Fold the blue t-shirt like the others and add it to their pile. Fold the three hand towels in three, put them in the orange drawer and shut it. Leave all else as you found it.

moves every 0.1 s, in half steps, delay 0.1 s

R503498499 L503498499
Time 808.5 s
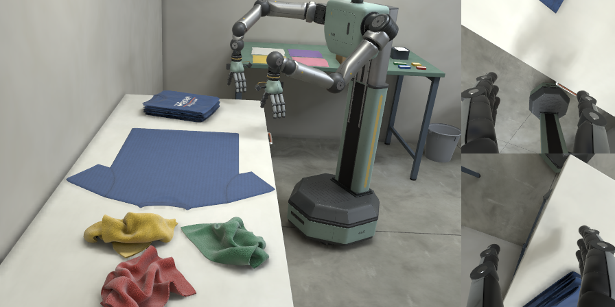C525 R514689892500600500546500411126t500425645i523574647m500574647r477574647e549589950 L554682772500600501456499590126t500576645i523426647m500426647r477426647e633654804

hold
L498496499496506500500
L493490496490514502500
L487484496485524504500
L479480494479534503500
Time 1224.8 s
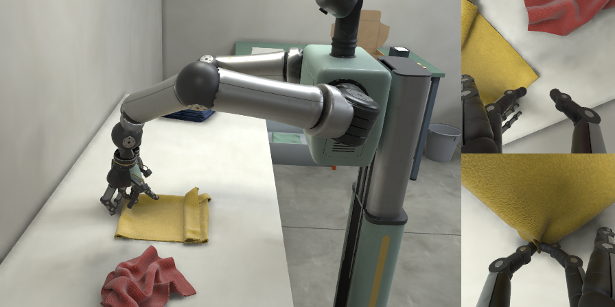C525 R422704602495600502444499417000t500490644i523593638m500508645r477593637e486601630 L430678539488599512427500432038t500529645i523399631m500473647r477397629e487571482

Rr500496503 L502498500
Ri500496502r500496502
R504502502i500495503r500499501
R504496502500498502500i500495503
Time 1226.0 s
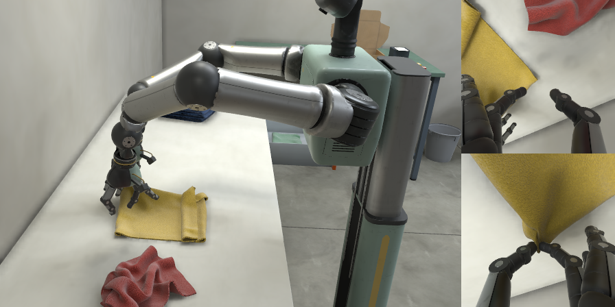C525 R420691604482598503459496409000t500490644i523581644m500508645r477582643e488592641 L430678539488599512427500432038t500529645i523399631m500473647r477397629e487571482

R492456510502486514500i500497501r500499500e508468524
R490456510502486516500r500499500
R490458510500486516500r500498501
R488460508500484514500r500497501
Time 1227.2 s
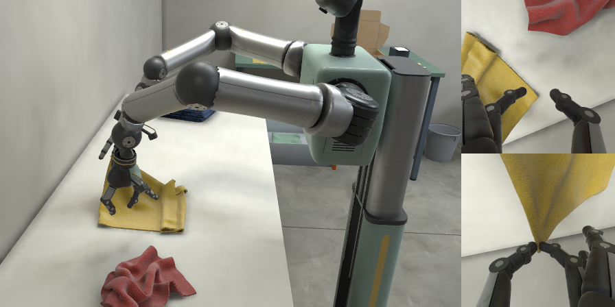C525 R411668610454589498488491401000t500490644i523578645m500508645r477577645e496578658 L430678539488599512427500432038t500529645i523399631m500473647r477397629e487571482

hold
hold
R502498498
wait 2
R504502500500498500500 L498498504500496500500
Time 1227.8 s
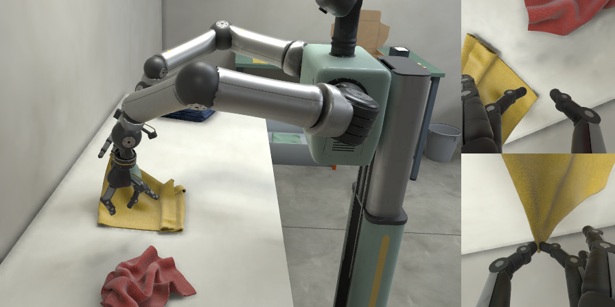C525 R411667610453588497489491401000t500490644i523578645m500508645r477577645e497578659 L430678539488599512427500432038t500529645i523399631m500473647r477397629e487571482

R504506502502496500500 L496498508502490502500
R504510504504492500500 L492500514502484504500
R502512504504490498500 L486502518500478504500
R504516508504490498500 L482504524500474504500
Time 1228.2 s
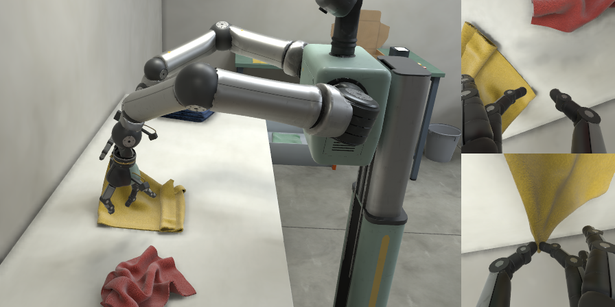C525 R411669611453588497494493400000t500490644i523578645m500508645r477577645e497578659 L428679541485598512433499426038t500529645i523399631m500473647r477397629e487572483

R504518508504490498500 L482506528502472506500
R504518508506488498500e496504492 L483508532502470506500
R504518506506488498500e496500490 L482508530502470506500
R504518506504488498500e496506494 L483510532502472506500
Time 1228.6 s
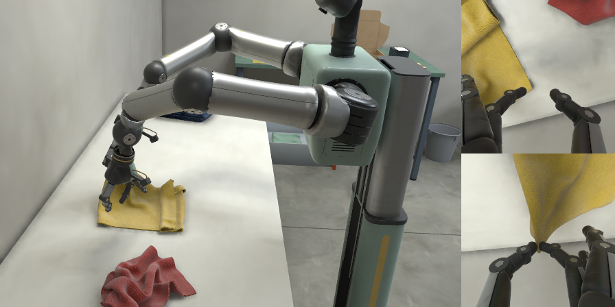C525 R411673613455589497502497400000t500490644i523578645m500508645r477577645e496579659 L424680548480598509451498413038t500529645i523399631m500473647r477397629e485576490

R504516506504488498500 L483510534502472506500
R504518508506488500500 L485514538502470506500
R504518508506488500500 L485518540502470504500
R504518508506490498500 L483528540502470504500
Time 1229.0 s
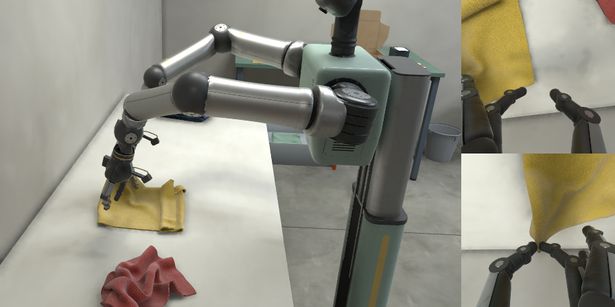C525 R412678614457590496510500401000t500490644i523578645m500508645r477577645e496580659 L420684556475597506471498404038t500529645i523399631m500473647r477397629e484581499

R504518506504490498500 L481534540502472504500
R504516504504490498500 L483540540502474504500
R504514506504490498500 L485538538502476504500
R504510502504492500500 L490530528502482504500
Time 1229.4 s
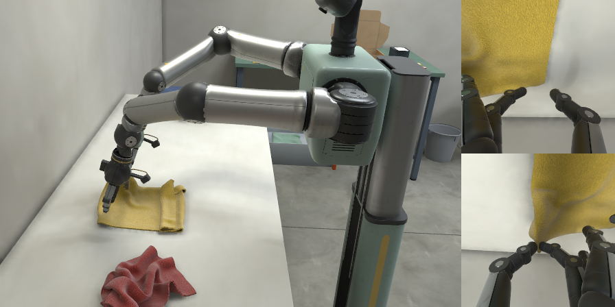C525 R412682616459591495519504402000t500490644i523578645m500508645r477577645e496582659 L415693566472596501494499400038t500529645i523399631m500473647r477397629e485593517

R504506502502494500500 L494520518502488504500
L498510508
hold
R502498498
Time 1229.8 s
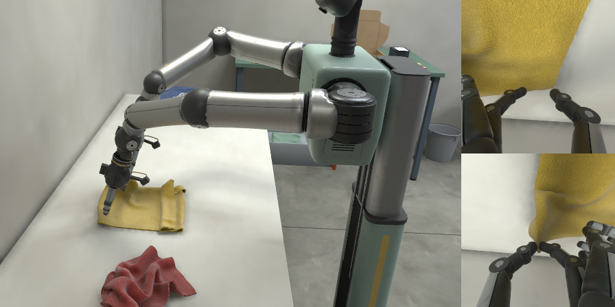C525 R412683616459591495522504402000t500490644i523578645m500508645r477577645e496583659 L414696569471596500500500400038t500529645i523399631m500473647r477397629e486597523

L504498496
hold
L500500498500496500500
L498502498500494500500
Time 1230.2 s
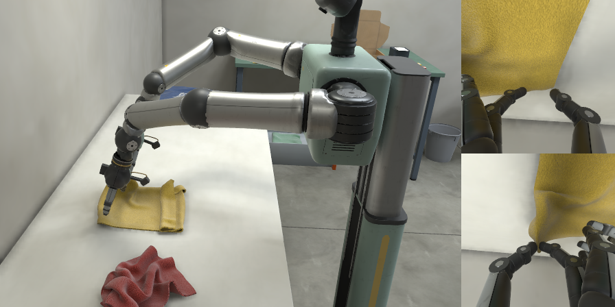C525 R412684616459591495521504402000t500490644i523578645m500508645r477577645e496583659 L414696569471596500500500400038t500529645i523399631m500473647r477397629e486597522

L496506498500492500500
L492510498500488500500
L492516498500488500500
L496518498500488502500e525542554
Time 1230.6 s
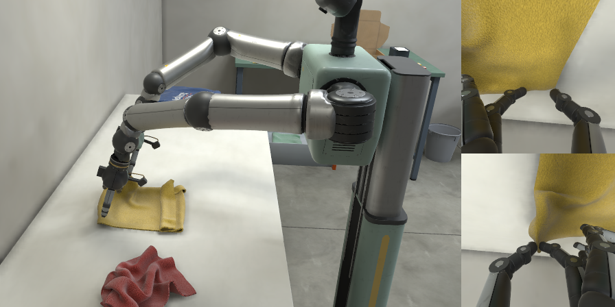C525 R412684616459591495521504402000t500490644i523578645m500508645r477577645e496583659 L411698569471596498507500400038t500529645i523399631m500473647r477397629e488601528

L498522494500490502500e529544550
L498522494500492502500e531546548
L498514500e522532530
L502512498e508514508
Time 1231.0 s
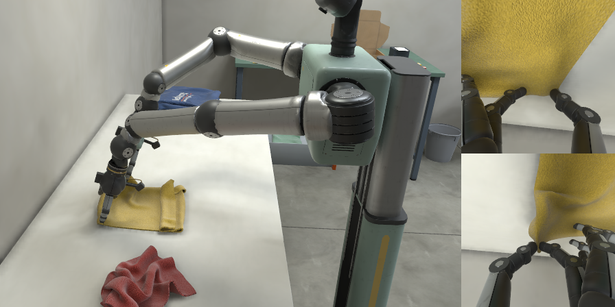C525 R412684616459591495521504402000t500490644i523578645m500508645r477577645e496583659 L409703569471596496514500401038t500529645i523399631m500473647r477397629e494609538

L504508494e500504498
L506504492e500506498
hold
L508502494m500499500
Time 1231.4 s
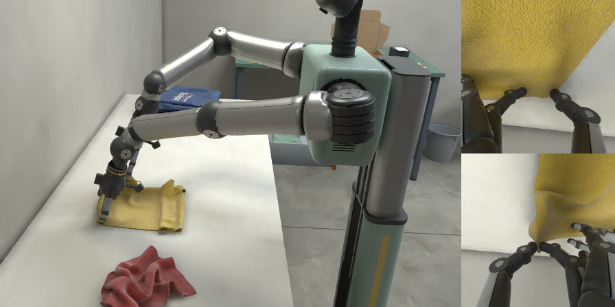C525 R412683616459591495521504402000t500490644i523578645m500508645r477577645e496583659 L409705570471595496514500401037t500529645i523399631m500474646r477397629e495610539

hold
Lt500498500i500498498m500500501
R502498498 Lt500495500m500503501
R502500498 L510502494
R502502498 Lt500495500m500504500
R502504498 L510502494t500495500m500505500
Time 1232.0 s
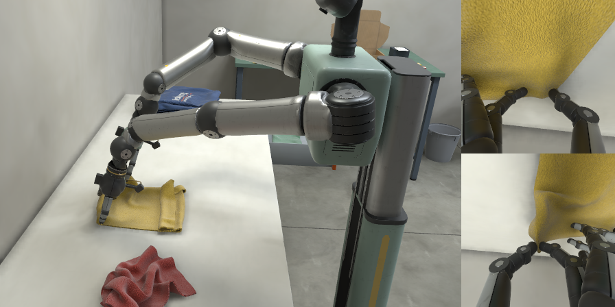C525 R412684616459591495521504402000t500490644i523578645m500508645r477577645e496583659 L409705570470595496514500401033t500526645i523399631m500475646r477397629e495610539

R502502498502500500500 L510502496498500502500t500495500
R502502498 Lt500495500m500504500
L512502494t500495500m500504500
R504502498 L512502492500500500500t500495500m500504501
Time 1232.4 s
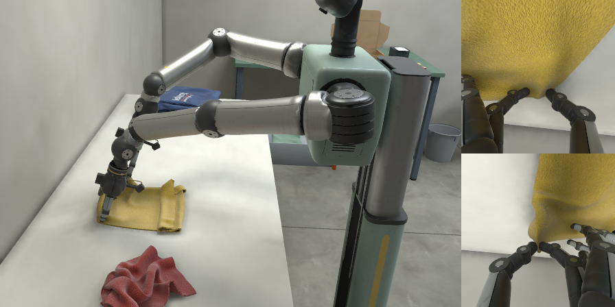C525 R412685616459591496521505402000t500490644i523578645m500508645r477577645e495583658 L409705571469595496514500401024t500521645i523399631m500479646r477397629e494609539

R504502498 L512504494t500495500
L510504494500500502500t500495500m500504501
R502502498 L512504496t500495500m500505500
R502502498 Lt500495500m500505500
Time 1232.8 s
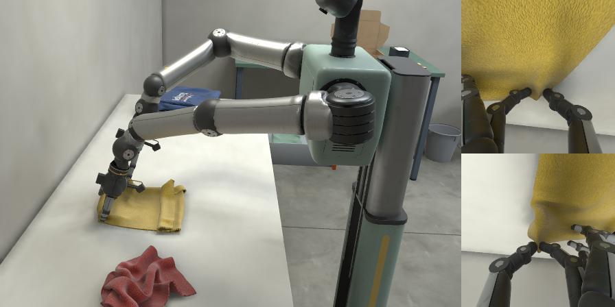C525 R412685616459591496521505402000t500490644i523578645m500508645r477577645e495584658 L409705571468595496514500401017t500517645i523399631m500482647r477397629e493607536

R502502498 L510504496498500500500t500494500m500506500
R502502498 Lt500494500m500501500
Lt500494500
Lt500493499
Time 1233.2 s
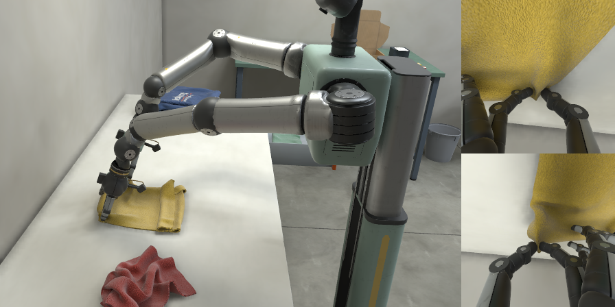C525 R412686616459591496521505402000t500490644i523578645m500508645r477577645e495584658 L410704571467594495514500401011t500513646i523399631m500484647r477397629e493607536

R502498498 Lt500493499
Lt500493499
Lt500498499
Lt500489495i500499499m500516494r500501501
Lt500480489i500502502m500531485r500504504
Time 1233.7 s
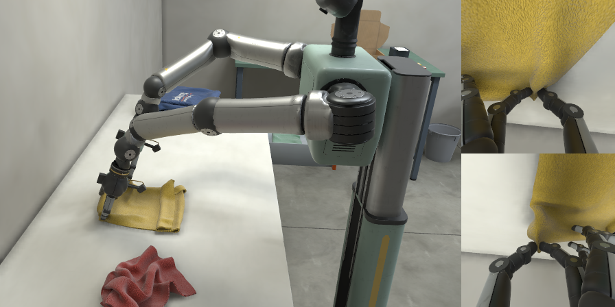C525 R412686616459591496521505402000t500490644i523578645m500508645r477577645e495585658 L410704571467594495514500401007t500508646i523399631m500483647r477397629e493607536

Lt500474483i500506505m500540476r500508506
Li500507506m500537477r500507506
Li500507506m500536478r500506505
Lt500476485i500506504r500507505
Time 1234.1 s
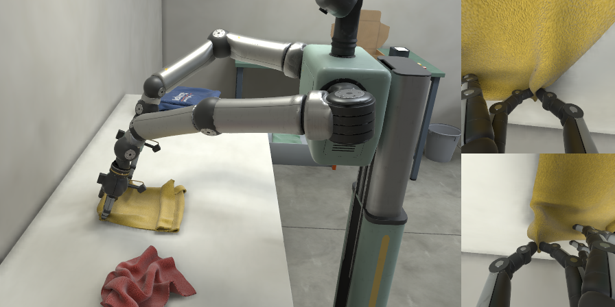C525 R412687616459591496521505402000t500490644i523578645m500508645r477577645e495585658 L410705571468594495514500401001t500505644i523405636m500486645r477404635e493607536

Li500504503
Li500504502
Li500505503r500505503
Li500503502r500505503
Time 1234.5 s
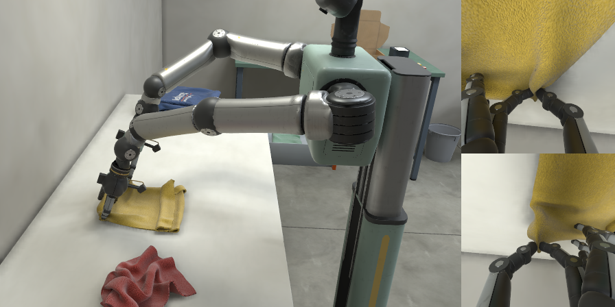C525 R412686616459591496521505402000t500490644i523578645m500508645r477577645e495585658 L410705571468594495514500401001t500505644i523411640m500486645r477411640e493607536

Li500505503r500505503
Lr500504502
Li500503501
Li500503501r500503501
L510502494i500504502r500503501
